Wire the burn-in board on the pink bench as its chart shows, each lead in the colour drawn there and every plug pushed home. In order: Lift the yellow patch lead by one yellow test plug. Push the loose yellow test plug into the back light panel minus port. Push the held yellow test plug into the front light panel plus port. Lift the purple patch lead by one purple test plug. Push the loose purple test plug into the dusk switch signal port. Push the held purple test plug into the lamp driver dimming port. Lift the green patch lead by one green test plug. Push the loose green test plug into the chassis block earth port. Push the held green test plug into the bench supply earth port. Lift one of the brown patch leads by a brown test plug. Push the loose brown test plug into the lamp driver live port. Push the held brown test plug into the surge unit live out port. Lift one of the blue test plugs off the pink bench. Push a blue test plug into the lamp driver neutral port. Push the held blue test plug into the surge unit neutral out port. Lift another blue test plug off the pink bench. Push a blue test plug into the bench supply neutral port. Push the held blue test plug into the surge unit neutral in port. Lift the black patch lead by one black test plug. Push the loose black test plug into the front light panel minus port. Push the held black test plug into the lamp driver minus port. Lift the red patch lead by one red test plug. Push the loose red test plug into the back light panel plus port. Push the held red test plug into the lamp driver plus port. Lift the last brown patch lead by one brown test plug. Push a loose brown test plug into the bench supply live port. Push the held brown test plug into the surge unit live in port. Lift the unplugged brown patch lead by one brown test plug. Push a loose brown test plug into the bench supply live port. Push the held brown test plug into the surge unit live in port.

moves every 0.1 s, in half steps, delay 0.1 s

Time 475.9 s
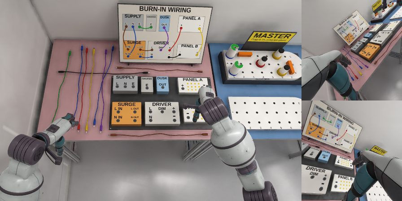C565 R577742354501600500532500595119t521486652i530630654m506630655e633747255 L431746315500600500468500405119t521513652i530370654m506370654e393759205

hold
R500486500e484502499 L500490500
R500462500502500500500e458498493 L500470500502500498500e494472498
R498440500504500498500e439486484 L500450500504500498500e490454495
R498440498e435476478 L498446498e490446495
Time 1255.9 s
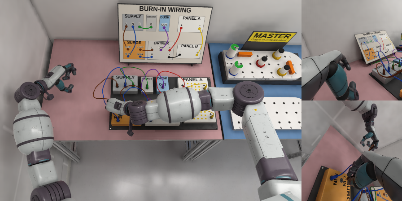C565 R481776363506593536407492536001t522546654i534567655m510569655e615704345 L424761395549584522485533407027t524475633i525408636m509446593e425740253

R501522496496500500500e503508499
R502526501496500500500e501508498
R499518504497500501500e500506500
R497512508497500501500
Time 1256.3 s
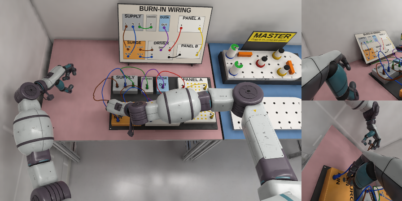C565 R481780362505594534407492536001t522546654i534567655m510569655e615705345 L424761394549584522485533407027t524475633i525408636m509446593e425740253

R498512506
R499510504
R500510500
R501508498
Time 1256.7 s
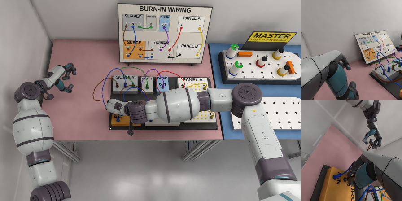C565 R481782363505594533407492536001t522546654i534567655m510569655e614707345 L424761394549584522485533407027t524475633i525408636m509446593e425740253

R500504500
Rt501510497i499495498m499495498
Rt501511497i499494498m499494498
Rt501514496i499493498m499493497
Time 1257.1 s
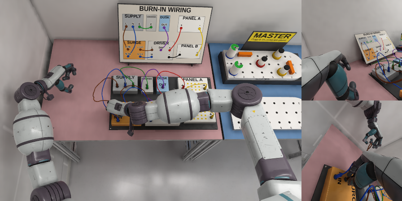C565 R481783363505594533407492536001t522547654i534567655m509568655e614707345 L424761394549584522485533407027t524475633i525408636m509446593e425740253

R502510501t502521492i498489496m499490495
R501518503t502525490i497488495m499487494
R501522503t503525490i497488495
R501524503
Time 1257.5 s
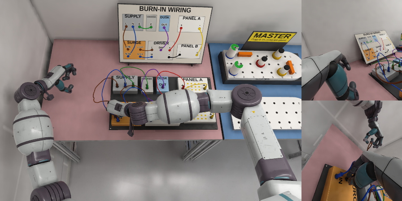C565 R481784363505594533407492536000t522549653i534564654m509568655e614708344 L424761394549584522485533407027t524475633i525408636m509446593e425740253

R503528503
R502530505
R500526506
R501522509
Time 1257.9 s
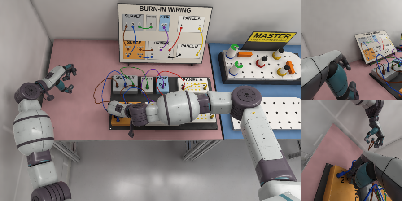C565 R481786363504594533407492536000t521551652i535562654m509567655e615710344 L424761394549584522485533407027t524475633i525408636m509446593e425740253

hold
hold
hold
R500518506t503521492i496492496m499489494
R500514506t502513495i498497498m500494496
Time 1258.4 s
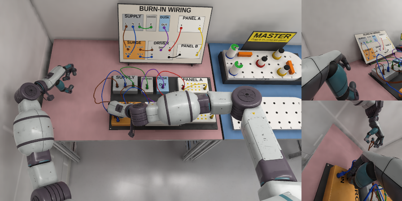C565 R481786363504594533407491536000t521551652i535562654m509567655e615710344 L424761394549584522485533407027t524475633i525408636m509446593e425740253

R500510504t501497499i499508500m500506499
R500506504t500485501i501512500m501513500
R499502502t500483502i500517502
R498496499i499515502m501511501e496490500
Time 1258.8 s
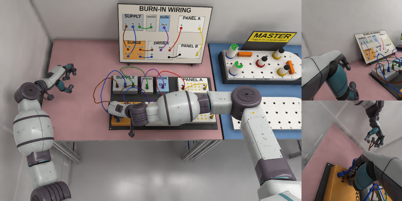C565 R481787363505594533407492536010t521543652i534571653m509576654e615710344 L424761394549584522485533407027t524475633i525408636m509446593e425740253

R499494497t500495501i499511501m500506500
R501492498t500499500i499502500m500504500
Ri500498500
R500500500t500501500
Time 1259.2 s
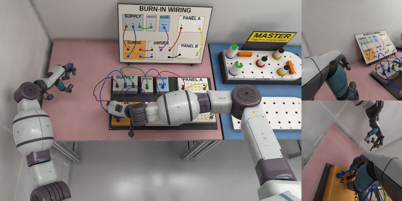C565 R481785362505594533407492536028t521535653i533583655m509584654e615709344 L424761394549584522485533407027t524475633i525408636m509446593e425740253

Rm500499500
Rm500498500
Rm500498500
Rm500498500
R501502498
Rm500499500
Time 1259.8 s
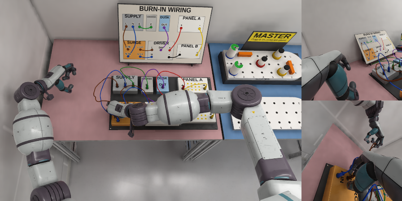C565 R481785362505594533407492536025t521536654i533580655m509581654e615709344 L424761394549584522485533407027t524475633i525408636m509446593e425740253

hold
R502502501
hold
hold
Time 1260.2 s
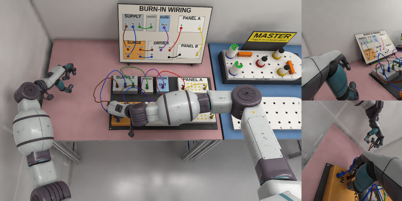C565 R482785362505594533407492536025t521536654i533580655m509581654e615709344 L424761394549584522485533407027t524475633i525408636m509446593e425740253

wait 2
R496488492
R493476485
R493464478
R495462479
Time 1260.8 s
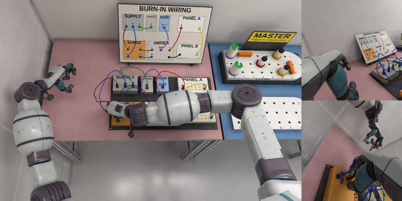C565 R481783361505594533407492536024t521536654i533580655m509581654e615708344 L424761395549584522485533407027t524475633i525408636m509446593e425740253

R496458477e495476507
R498456478e497472508
R500454477e500472506
R504454478e502474505
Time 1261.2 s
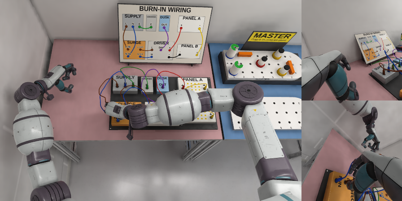C565 R480775356505594533407492536024t521536654i533580655m509581654e614704345 L424761394549584522485533407027t524475633i525408636m509446593e425740253

R504452478e502474505
R506454479e502476505
R503460480e502478505
R503466486
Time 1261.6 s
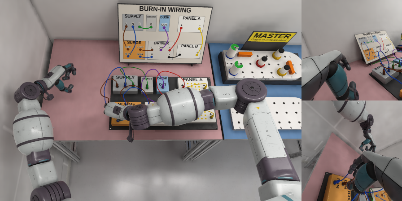C565 R481765352505594533407492536024t521536654i533580655m509581654e615699346 L424761394549584522485533407027t524475633i525408636m509446593e425740253

R502482490
hold
hold
hold
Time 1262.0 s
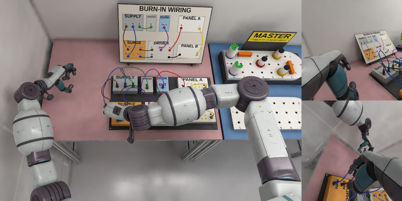C565 R481760350505594533407492536024t521536654i533580655m509581654e615696347 L424761394549584522485533407027t524475633i525408636m509446593e425740253

hold
hold
R499498502
hold
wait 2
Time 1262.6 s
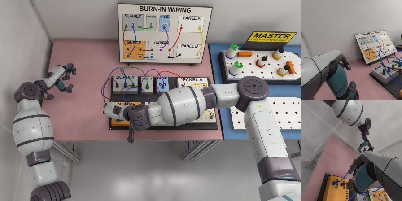C565 R481760350505594533407492536024t521536654i533580655m509581654e615696347 L424761394549584522485533407027t524475633i525408636m509446593e425740253

L508478496489506507500
L514454490477512511500
L522424487466518517500
L528420483460522521500
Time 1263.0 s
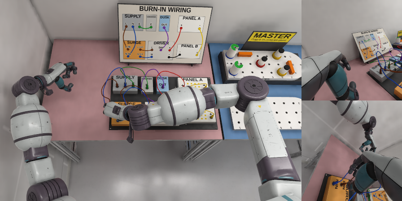C565 R481760350505594533407492536024t521536654i533580655m509581654e615696347 L425755393546588511478523405027t524475633i525408636m509446593e423736256

L526426486463522520500
L519446490471516515500
L508474495
L501490498493504502500
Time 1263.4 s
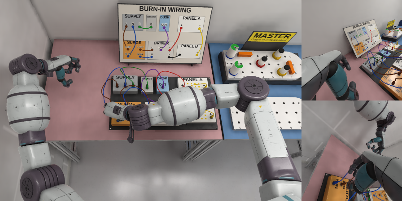C565 R481760350505594533407492536024t521536654i533580655m509581654e615696347 L430743389534593485465498406027t524475633i525408636m509446593e422721266

hold
L500498500
hold
R501498496
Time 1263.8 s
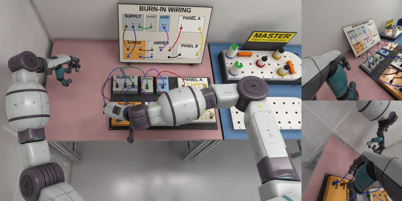C565 R481760350505594533407492536024t521536654i533580655m509581654e615696347 L429742388534593483464496407027t524475633i525408636m509446593e422719268

R500490483
R496478464
R494466447
R494458436e478480502 L498498495502498501500
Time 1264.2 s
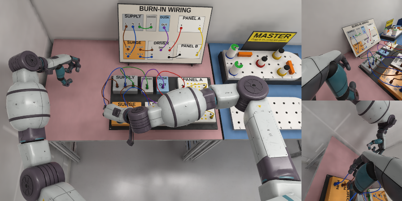C565 R481757345505594533407492536024t521536654i533580655m509581654e614696347 L429742389534593483464496407027t524475633i525408636m509446593e422719268

R501450428e477472504 L495494479511488500500
R513442426501500498500t500499500i500501500m500501500e483466505 L488488457522476499500
R535432430501502496500t500495500i500505500m500504500e498462506 L483482436531468497500
R552420434502504494500t500492500i500508500m500508500e513450505 L480472427536462496500e438538334
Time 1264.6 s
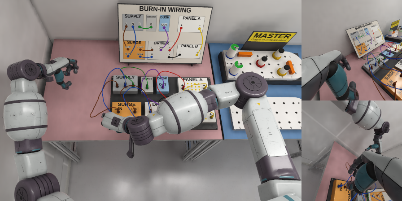C565 R482747331505594533407492536026t521535654i534581655m509581654e611691348 L428741384535594496474505403027t524475633i525408636m509446593e418723259

R574420449502504494500t500490500i500510500m500510500e533444504 L484474424536460494500e444522328
R590424465500504494500t500489500i500510500m500511500 L487478427536462494500e457514335
R598438489500506494500i500507500 L491482433534464495500
R600458512501506492500 L491484439533466497500
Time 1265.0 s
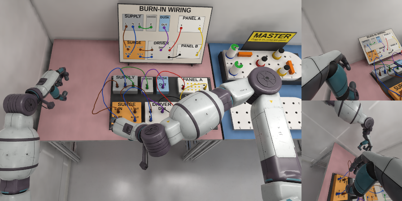C565 R497731321508593535408493538050t521523654i534593655m509594654e617681348 L424736370534590528501530405027t524475633i525408636m509446593e407729226

R600470529501504492500e598470489 L490482441531468497500
R597482538501504492500e606476484 L492486442531468497500
R594488545502504494500e608484478 L493484444529470496500
R593496547502504494500e610490473 L495486445529470496500
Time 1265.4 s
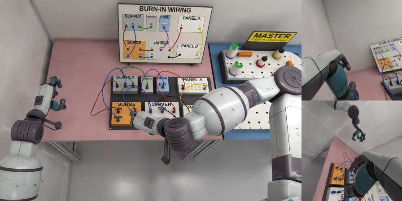C565 R517725327512593536409497541055t521521654i534595655m509596654e637675346 L422732360526580554523549416027t524475633i525408636m509446593e405730200

R599496554502504494500e618492463 L492486442531468497500
R606492559502504494500e624490452 L491484439533464497500e594624437
R616492562502506494500e633492440 L490486441530466498500e605622453
R624494563502506494500e633496430 L493490450524472498500e603610474
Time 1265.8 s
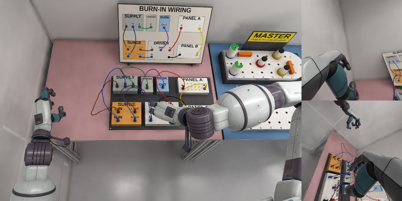C565 R538724338516592537410499543055t521521654i534595655m509596654e661674339 L420728349513566574542564436027t524475633i525408636m509446593e417748185

R625492565502506494500e630494420 L493494472515482499500e575574494
R623494565502506494500e620498417 Le536534501
R612494561502504494500e603498419 L496502500
R598496553502504494500e582500428 L497504501
